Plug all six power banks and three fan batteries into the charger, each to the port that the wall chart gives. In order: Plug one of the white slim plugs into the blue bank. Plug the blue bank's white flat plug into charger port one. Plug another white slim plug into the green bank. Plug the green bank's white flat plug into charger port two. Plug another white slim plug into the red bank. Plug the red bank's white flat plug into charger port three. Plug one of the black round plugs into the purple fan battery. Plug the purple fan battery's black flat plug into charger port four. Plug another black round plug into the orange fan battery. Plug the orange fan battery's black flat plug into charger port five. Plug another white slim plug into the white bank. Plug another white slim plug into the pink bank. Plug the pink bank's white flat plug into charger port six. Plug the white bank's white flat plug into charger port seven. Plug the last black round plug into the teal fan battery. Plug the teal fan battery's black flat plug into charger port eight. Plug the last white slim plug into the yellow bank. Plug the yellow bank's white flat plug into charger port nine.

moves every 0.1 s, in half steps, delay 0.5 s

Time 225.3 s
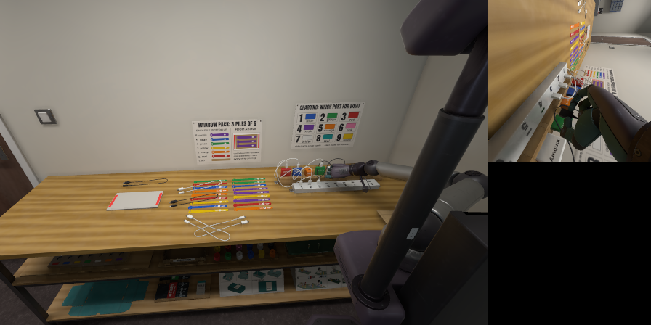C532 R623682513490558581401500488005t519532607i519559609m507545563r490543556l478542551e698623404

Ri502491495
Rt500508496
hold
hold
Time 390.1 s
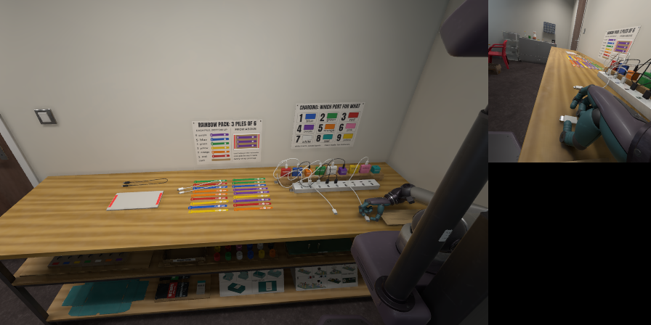C532 R652705451457582463411469533015t517526607i517568608m506543573r490541562l478539559e719645383

R508456519495500486500
R507440534492500481500
R510432547490500473500
R511432557487500467500
R511440557487500465500
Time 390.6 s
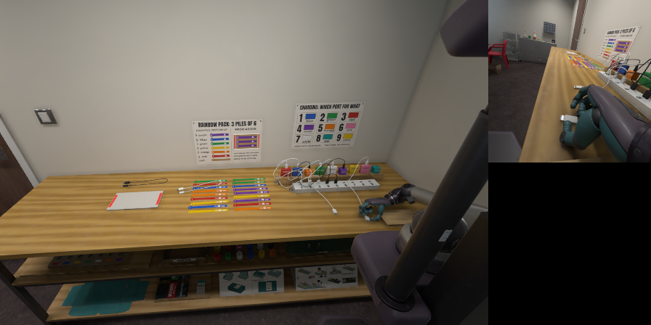C532 R653705450457582463411469533015t517526607i517569608m506543574r490541565l479539559e719645382

R508450553489500469500
R507464538492500477500
hold
R501490508
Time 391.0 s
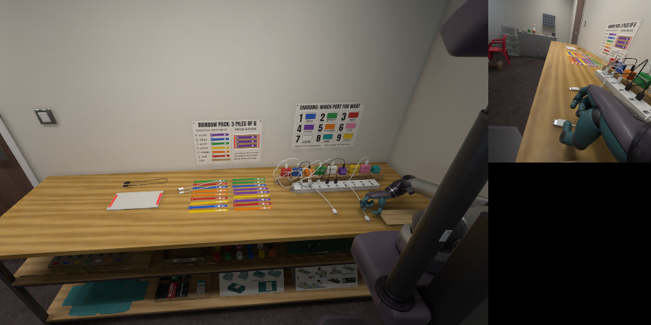C532 R655697455465584459409479534015t517526607i517569608m506543574r490541566l479539559e719636388

hold
hold
R498502496
R495512486500494500500
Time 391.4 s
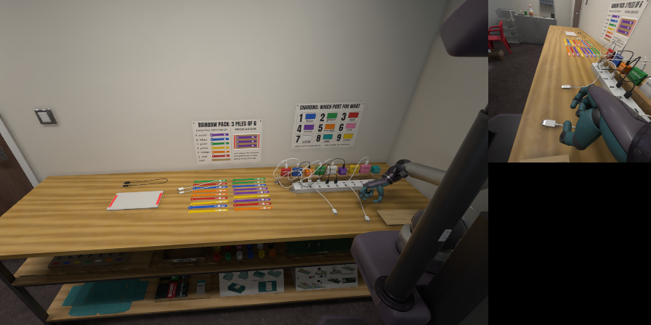C532 R657689463480586454406497535015t517526607i517569608m506543574r490541566l479539559e716624398

R492524473500488500500
R486542457500480500500
R481556445502476500500e502532496
R481570443502476500500e500540500
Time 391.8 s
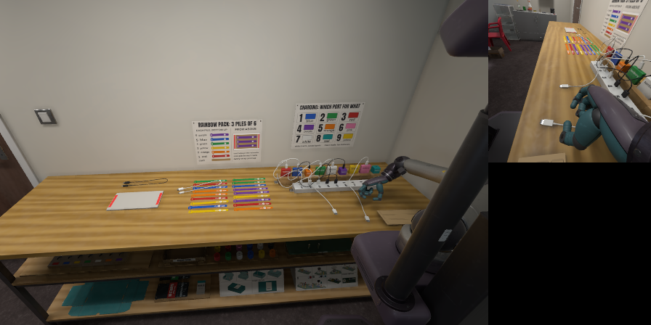C532 R657688464482586453406500535015t517526607i517569608m506543574r490541566l479539559e715622400

R482578451500478500500e498546498
R487576467
R492564481
R497544490
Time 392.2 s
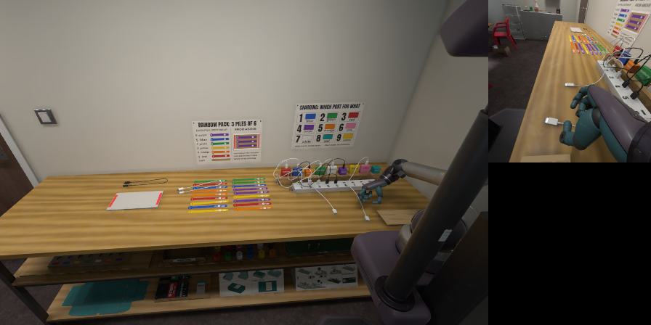C532 R656693460485586452404500529015t517526607i517569608m506543574r490541566l479539559e715623400

hold
R498508498
hold
Ri500499500
